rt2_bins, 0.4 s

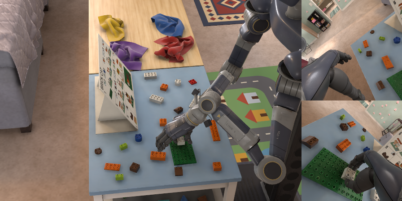R 427 48 799, 1 0 -100, 100 2 1, 26, tips 15 27 124, 23 68 125, 6 68 125, -10 42 56, -22 41 51. L 483 217 964, 0 -1 -100, -100 0 0, 96, tips 15 12 123, 21 -106 124, 4 -106 125, -13 -107 122, -28 -104 102. Base. Camera 671 1282 2138, -7 -74 -66, -99 10 -1

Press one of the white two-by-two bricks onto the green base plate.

0 128 126 124 128 128 128 226 128 128 128 128 128 128 128 128 128 128 128 128 128 128 128 128 128 128 128 128 128 0 128 128 128 128 128 128 128 128 128 128 128 128 128 128 128 128 128 128
